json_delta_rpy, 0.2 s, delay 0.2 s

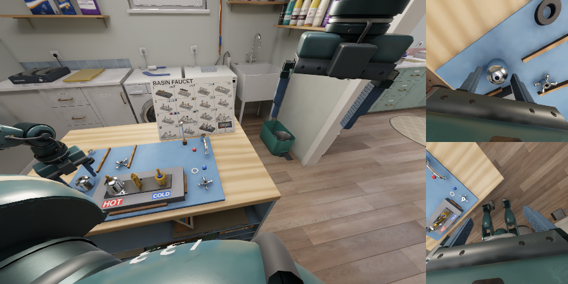R 388 -66 358, 0 0 -100, 0 -100 0, 110. L 233 574 52, -1 0 -100, 97 -26 0, 63. Base. Camera 109 28 493, 71 25 -66, 33 -94 0

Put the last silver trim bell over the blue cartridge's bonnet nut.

{"left": {"position": {"x": 0.1, "y": 0.4, "z": -1.7}}}
